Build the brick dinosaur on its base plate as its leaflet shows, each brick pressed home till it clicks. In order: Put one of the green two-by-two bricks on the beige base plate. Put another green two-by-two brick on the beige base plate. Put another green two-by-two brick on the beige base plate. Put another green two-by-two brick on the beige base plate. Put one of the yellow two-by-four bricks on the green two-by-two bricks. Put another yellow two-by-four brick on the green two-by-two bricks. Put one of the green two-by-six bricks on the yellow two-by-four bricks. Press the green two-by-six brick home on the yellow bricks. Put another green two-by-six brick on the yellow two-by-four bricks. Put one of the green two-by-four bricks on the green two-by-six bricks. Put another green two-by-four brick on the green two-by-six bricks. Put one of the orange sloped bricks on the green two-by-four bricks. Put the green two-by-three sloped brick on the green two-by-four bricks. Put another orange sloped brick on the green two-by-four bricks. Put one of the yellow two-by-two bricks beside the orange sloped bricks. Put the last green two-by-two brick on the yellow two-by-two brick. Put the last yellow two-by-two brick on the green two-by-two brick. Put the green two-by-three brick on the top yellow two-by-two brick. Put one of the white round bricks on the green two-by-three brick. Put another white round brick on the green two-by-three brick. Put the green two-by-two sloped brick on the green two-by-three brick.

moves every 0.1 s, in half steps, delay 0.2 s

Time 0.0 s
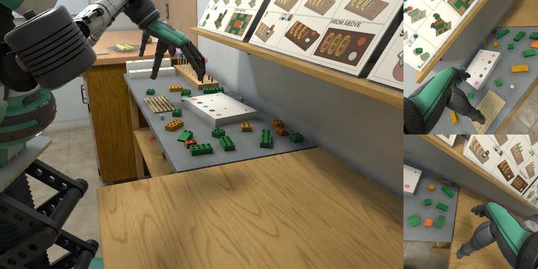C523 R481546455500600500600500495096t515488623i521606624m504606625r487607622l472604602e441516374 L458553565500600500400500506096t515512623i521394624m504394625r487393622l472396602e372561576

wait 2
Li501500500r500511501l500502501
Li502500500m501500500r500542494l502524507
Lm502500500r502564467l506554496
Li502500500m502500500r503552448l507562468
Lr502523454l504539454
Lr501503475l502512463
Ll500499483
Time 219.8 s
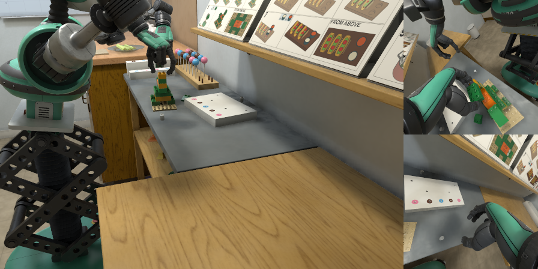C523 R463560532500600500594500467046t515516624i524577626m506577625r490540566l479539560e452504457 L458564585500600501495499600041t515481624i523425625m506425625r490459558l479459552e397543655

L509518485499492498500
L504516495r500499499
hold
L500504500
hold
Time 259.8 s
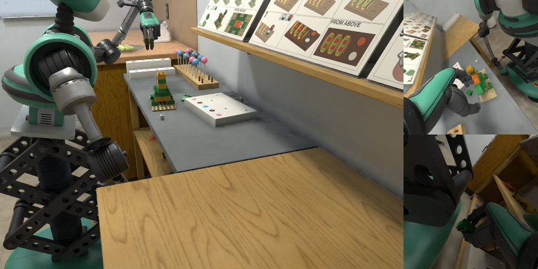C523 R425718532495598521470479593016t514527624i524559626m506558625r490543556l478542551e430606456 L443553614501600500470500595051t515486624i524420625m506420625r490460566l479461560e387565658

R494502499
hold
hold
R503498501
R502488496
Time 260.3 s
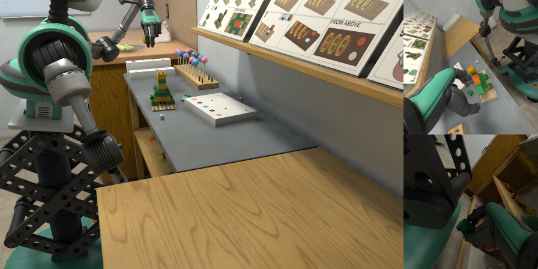C523 R424715532494598520471479593016t514527624i524559626m506558625r490543556l478542551e427603458 L444550615500600500470500595051t515486624i524420625m506420625r490460566l479461560e386562656

R502468489497502499500
R504442476498502497500
R506416465498500494500
R510404456500496493500t503515496i498490497
R515400453501492490500t503517495i498489496
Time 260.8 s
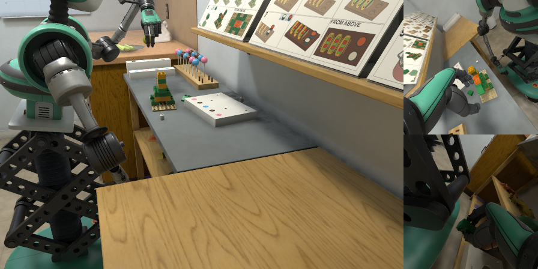C523 R424709530495598519471480594016t514527624i524559626m506558625r490543556l478542551e430598453 L444550615500600500470500595051t515486624i524420625m506420625r490460566l479461560e386562657

R519404448502488484500t503519494i497488495m500493497
R523408440504482476500t503520494i497487495
R527416431504474473500t503519494
R528422425500470474500
R520428420494466480500
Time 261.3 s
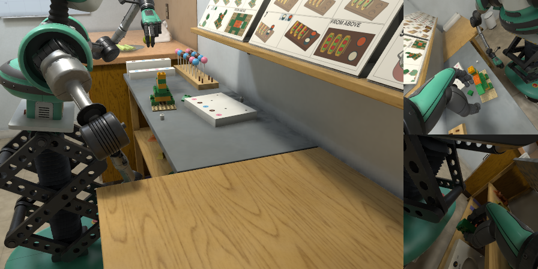C523 R428685517506598520462484591015t515528624i523559626m506557625r490543556l478542551e436577434 L444550615500600500470500595051t515486624i524420625m506420625r490460566l479461560e386562657

R502434418491462487500
R479434419491458497500e451434453
R461430425490456506500
R453424435493456514500
R452418448497456518500
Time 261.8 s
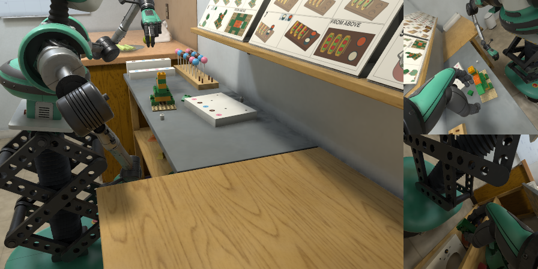C523 R430666498515597521434494575015t515529624i523559626m506557625r490543556l478542551e430555421 L444550615500600500470500595051t515486624i524420625m506420625r490460566l479461560e386562657

R458412460503458519500
R469404470512458518500
R490398485521456515500
R513398499529454508500
R535402511535452499500
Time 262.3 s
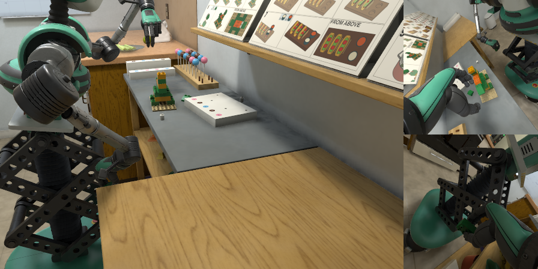C523 R418644486494597524413483546015t515529624i523559626m506557625r490543556l478542551e415545414 L444550615500600500470500595051t515486624i524420625m506420625r490460566l479461560e387562657

R549406516541450493500
R553412523543448486500
R550420525544446479500
R544428528541444476500
R539438532540442474500
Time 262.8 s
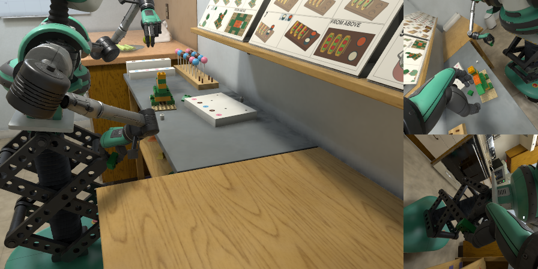C523 R426619490482586548402479500015t515529624i523559626m506557625r490543556l478542551e414543414 L444550615500600500470500595051t515486624i524420625m506420625r490460566l479461560e387562657

R538446537538440473500
R539452539535440470500
R539454539532442468500t502515496i498488496m500495498
R538456540528442465500t502512497i498489496m500497499
R539456542525442465500
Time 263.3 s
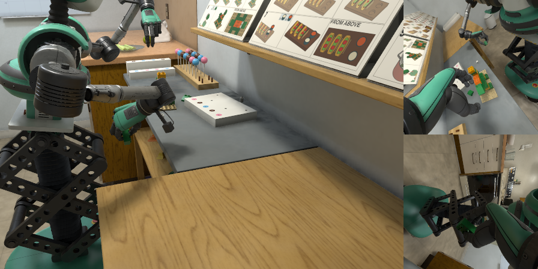C523 R435603499472572564414511450015t515529624i523559626m506557625r490543556l478542551e424544417 L444550615500600500470500595051t515486624i524420625m506420625r490460566l479461560e387562657

R541458542524442463500e555488534
R543458544520442461500e555478538
R543456544516442459500e553476537
R540456543513442458500t502514496m499496498e550480541
R540452543511442457500t502513496e547478543
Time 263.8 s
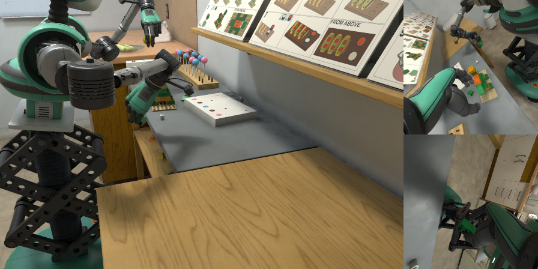C523 R445592509461569561458546422015t515528624i523559626m507558625r490543556l478542551e438542425 L444550615500600500470500595051t515486624i524420625m506420625r490460566l479461560e386562656

R537450543506442458500t502515496i499488496e546474549
R534450542501442457500t502513497i499489496m500497499e544470550
R535452539495444456500t502515496m500496499
R538456537490448454500t503517495i497488495m500495498
R548468531480456454500t503519494i497487495m500494497e531448556
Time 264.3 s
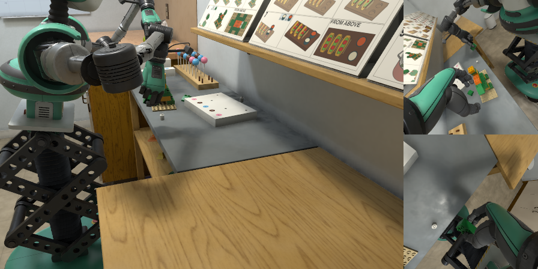C523 R455581519460580545521556420015t514528624i524559626m506558625r490543556l478542551e451536437 L444550615500600500470500595051t515486624i524420625m506420625r490460566l479461560e386562657

R562486522470468453500e526430562
R572512508462486453500e516422566
R577540498460502457500e514430574
R574568493463510464500e515446583
R564586492470510472500e519472581
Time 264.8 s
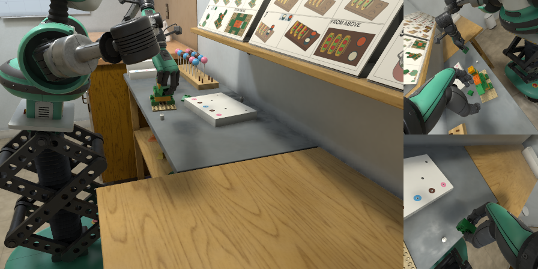C523 R470576524485598515564522426015t514528624i524559626m507557625r490543556l478542551e458522452 L444550615500600500470500595051t515486624i524420625m506420625r490460566l479461560e386562656

R543588493481508481500e521504565
R520574494492504491500e518522539
R507550496498502497500e512522518
R501524497e504508507
Rt504518495
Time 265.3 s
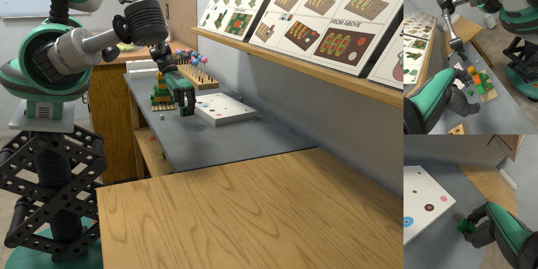C523 R484595522505600492561491421015t514529624i524559626m507558625r490543556l478542551e463517469 L444550615500600500470500595051t515486624i524420625m506420625r490460566l479461560e387562657

hold
hold
R500502500
R500506500t504516496i498488496m499496499
R500510500t504513497i498489496m499497499
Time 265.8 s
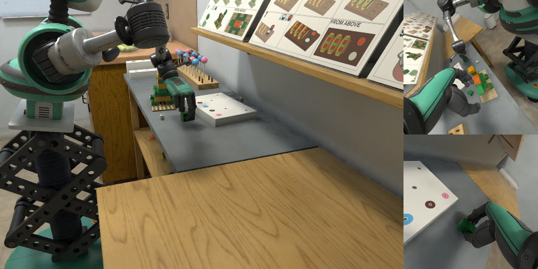C523 R484598522506600493560491421015t514528624i524559626m507557625r490543556l478542551e463518470 L444550615500600500470500595051t515486624i524420625m506420625r490460566l479461560e386562656

R500512500
R500512500
R499510498
R499510498
R500508500
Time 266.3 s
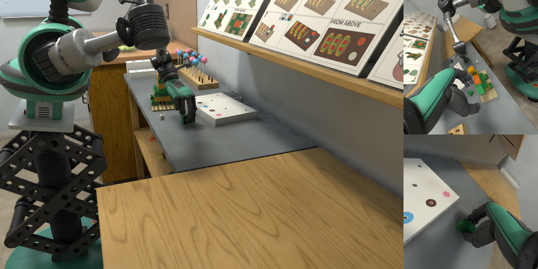C523 R484600522506600493560491421015t515528624i524559626m506557625r490543556l478542551e464520470 L444550615500600500470500595051t515486624i524420625m506420625r490460566l479461560e386562657

R500506500
R498504501
R498504501
R500504500
Rt502513497
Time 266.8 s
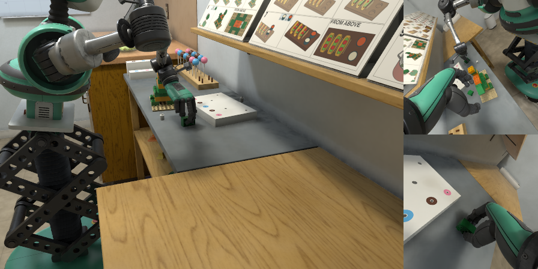C523 R484602522506600493560491421015t515528624i524559626m506557625r490543556l478542551e464521471 L444550615500600500470500595051t515486624i524420625m506420625r490460566l479461560e386562657

R500500500t502514496
Rt502515496i497488496
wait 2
R499500498
hold
Rt502513497i499490496
Rt501505499i500496499m500499500
Rt500499500i500501500m500501500
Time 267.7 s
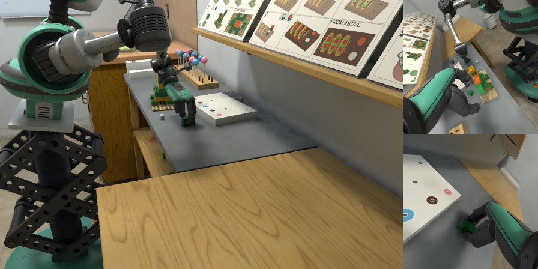C523 R484603522506600493560491421015t515528624i523559626m506557625r490543556l478542551e464521471 L444550615500600500470500595051t515486624i524420625m506420625r490460566l479461560e386562657

Rt500499500
Rt500499500i499502500m500502500
Rt500498500i499502500m500503500
Rt500496500i500505500m500505500
Rt500489500i500512500m500513500r500500503l501498503
Rt501486500i500516500m500517500r500498506l501498505
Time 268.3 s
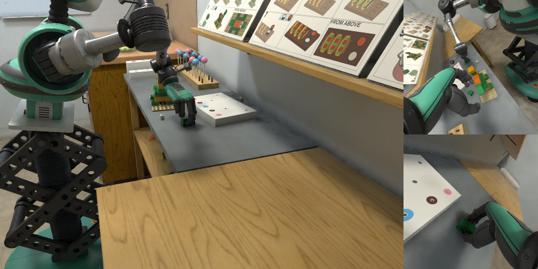C523 R484603522506600493560491421020t515526624i523561626m506560625r490543556l478542551e464521471 L444550615500600500470500595051t515486624i524420625m506420625r490460566l479461560e386562657

Rt500484500i500519499m500520500r500498504l500499504
Rt500489500i501514499m500515500r500498505l500499502
Rt500495500r500499505l500500502
Rt500501500
Rt500502500r500500502
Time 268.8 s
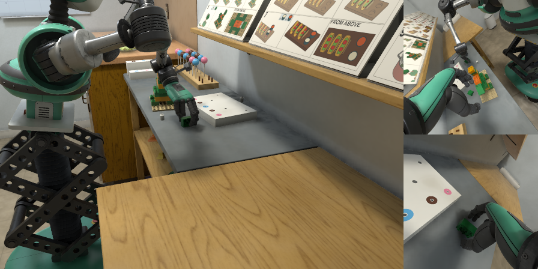C523 R484603522506600493560491421060t515508624i523583625m506582626r490541561l478540555e464521471 L444550615500600500470500595051t515486624i524420625m506420625r490460566l479461560e386562657

Rr500500501l500500502
hold
R500498500
Rl501500501
Rl501500501
hold
R500498500
R500488500
R499476498
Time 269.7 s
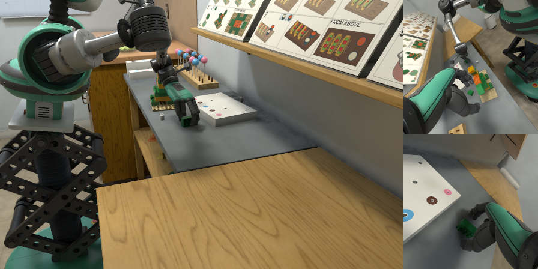C523 R484603522506600493560491421062t515508624i524586625m506586625r490540566l479539559e464521471 L444550615500600500470500595051t515486624i524420625m506420625r490460566l479461560e386562657

R499462498
R500456500
R500458500
R500466500
R500480500
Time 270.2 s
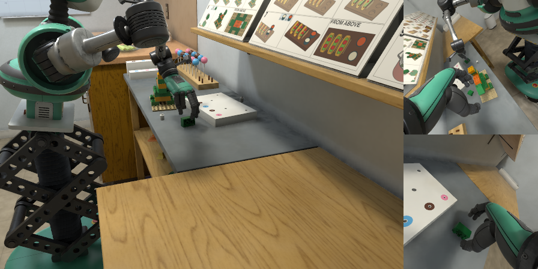C523 R484595522506600493560491421062t515508624i524586625m506586625r490540566l479539559e463518469 L444550615500600500470500595051t515486624i524420625m506420625r490460566l479461560e386562657

R500490500
hold
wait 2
Rt500498500i499502501m500497499
Rt500493501i497508501m499480492
Rt500486500i494514500m499464474
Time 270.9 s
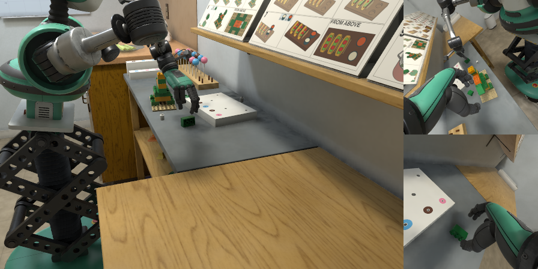C523 R484591522506600493560491421062t515508624i524586625m506586625r490540566l479539559e462516468 L444550615500600500470500595051t515486624i524420625m506420625r490460566l479461560e386562657

Rt501483499i494515499m500464457
Rt500486498i494512498m502478463
hold
Rt500497499m500498493
Rm500500495
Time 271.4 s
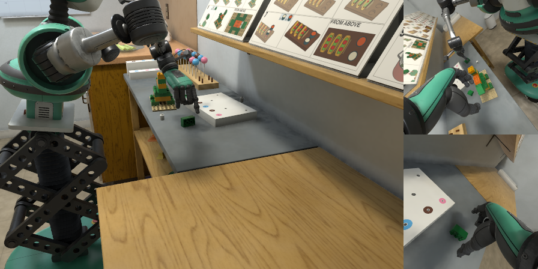C523 R484591522506600493560491421070t515489623i516605624m506544582r490540566l479539559e462516468 L444550615500600500470500595051t515486624i524420625m506420625r490460566l479461560e386562657

Rt501501500i500498500m500501495
R498500501498492504500t500507501i500493501
R499500503494480509500t500512502i500489501
R501500502488468515500t500515501i500492499
R502502503483456518500t500506500
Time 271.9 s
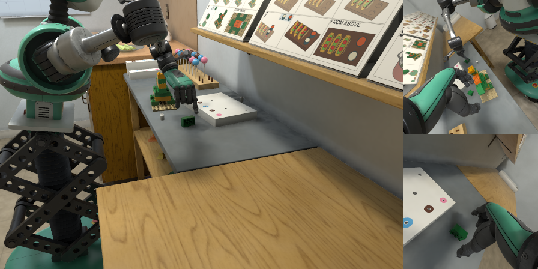C523 R484591522504600492563491423063t515492624i515596627m506544574r490540566l479539559e462516468 L444550615500600500470500595051t515486624i524420625m506420625r490460566l479461560e386562657

R500502504481450519500t500504500i500501499
R500502504479448519500t500502500i500498500
R499502506476448515500i500498500
R500502507475448513500
R497502507474448512500
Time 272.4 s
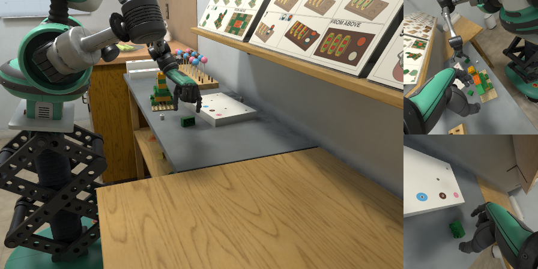C523 R484592523495597476589493456049t515503624i515590625m506544574r490540566l479539559e461515467 L444550615500600500470500595051t515486624i524420625m506420625r490460566l479461560e386562657

R497504507472448508500e496484517
R494504506471448507500
R494502506472448504500
R493504504472448501500
R493504504472448497500
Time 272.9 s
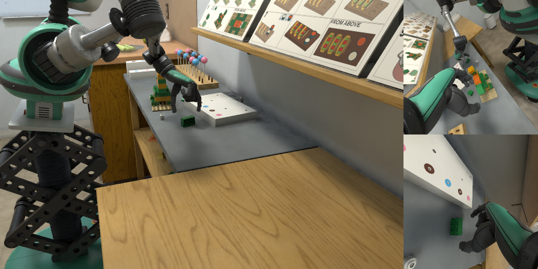C523 R484592523504588452600497502047t515504624i515589625m506544574r490540566l479539559e461512470 L444550615500600500470500595051t515486624i524420625m506420625r490460566l479461560e387562657

R495504503473452496500
R495504503478458495500
R496504500485468495500
R496504500490476495500
R497504502492484495500
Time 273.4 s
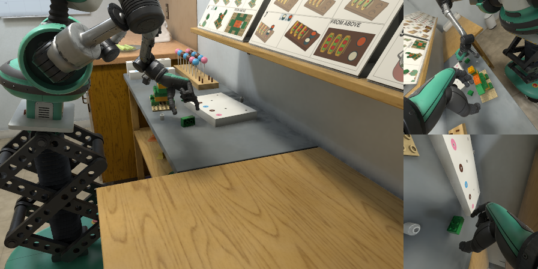C523 R484593524529575440590499543047t515504624i515589625m506544574r490540566l479539559e460509473 L444550615500600500470500595051t515486624i524420625m506420625r490460566l479461560e387562657

R498508501493490497500
hold
R499504498500498500500
R499500498
hold
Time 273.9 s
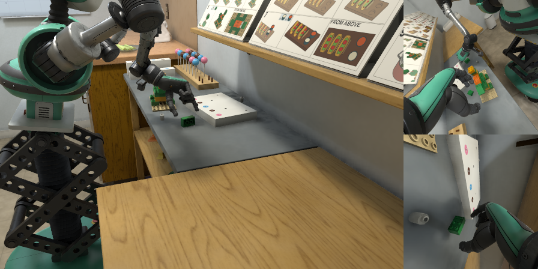C523 R484594524537570439585500552047t515504624i515589625m506544574r490540566l479539559e460508474 L444550615500600500470500595051t515486624i524420625m506420625r490460566l479461560e387562657

hold
R503514501500504500500
R504528500500508500500
R504534500
R503532501
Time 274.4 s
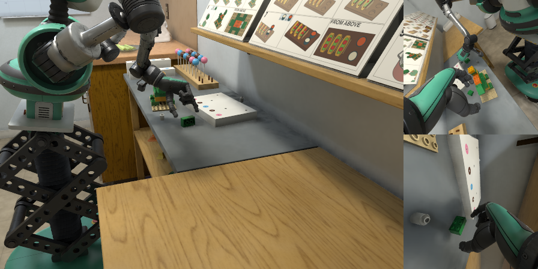C523 R484596524536571439586500551047t515504624i515589625m506544574r490540566l479539559e460509474 L444550615500600500470500595051t515486624i524420625m506420625r490460566l479461560e387562657

R500526500
R497520499
hold
R500504500
R500500500
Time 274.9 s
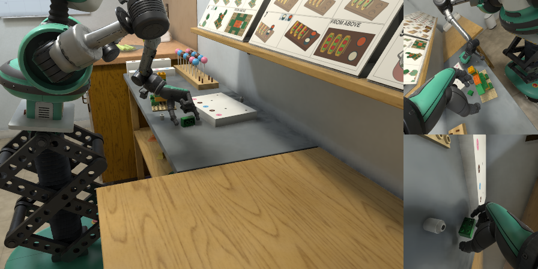C523 R484603524535571438587500549047t515504624i515589625m506544574r490540566l479539559e462513478 L444550615500600500470500595051t515486624i524420625m506420625r490460566l479461560e387562657

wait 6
Rt500504500i500494500
hold
Rt500504500i500494500
Rt500504500i500495500
Rt500504500i500495500
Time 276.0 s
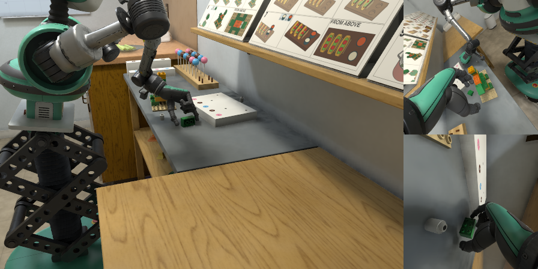C523 R484603524535571439587500549043t515507624i515584625m506544574r490540566l479539559e463513479 L444550615500600500470500595051t515486624i524420625m506420625r490460566l479461560e387562657

Ri500495500
Rt500504500i500495500
Rt500504500i500495500
Rt500504500i500496500
Rt500504500i500496500
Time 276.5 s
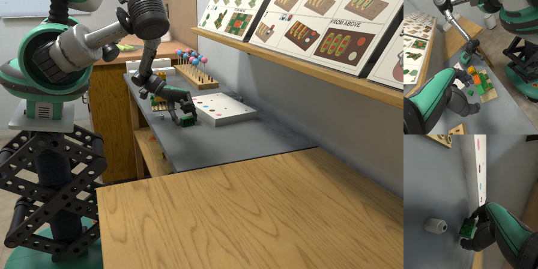C523 R484603524535571439587500549035t515511624i515578625m506544574r490540566l479539559e463513479 L444550615500600500470500595051t515486624i524420625m506420625r490460566l479461560e387562657

Rt500506499i500495499
Rt501521496i502480495m500500497r500500498l500500498
Rt502534491i504467489r500500497
Rt503538488i505463486m500500497l501500497
Rt503540487i506462485m500500497r500500497
Rm500500497r500500497l501501498
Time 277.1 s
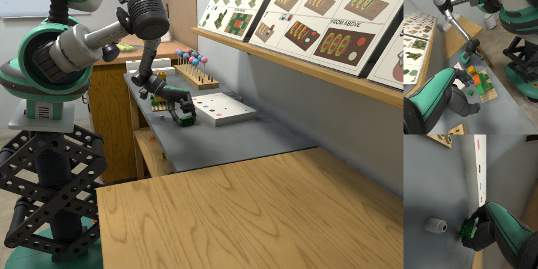C523 R484603524535571439587500549027t515516624i514572625m506544572r490540564l479539558e463513479 L444550615500600500470500595051t515486624i524420625m506420625r490460566l479461560e387562657

Rm500500497l500500498
Rt504539487m500500497r500500497l500500498
hold
Rm500500497r500501497l500501498
hold
Rm500500497r500501498l500501498
R497488499501500502500
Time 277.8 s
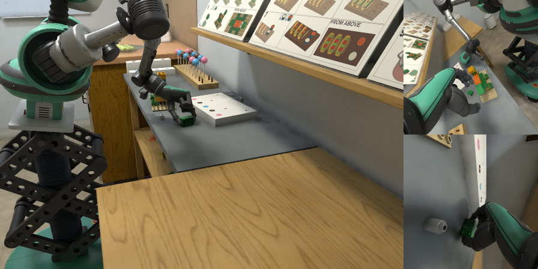C523 R484603524535571439587500549026t515517624i515573625m506544566r490540559l479540554e463513479 L444550615500600500470500595051t515486624i524420625m506420625r490460566l479461560e387562657

R497468499505500504500m500501498r499501498l500501499
R499462498515502509500
R499474498532502517500e483510404
R498490497545502526500e481546367
R500498496550502530500e473572358
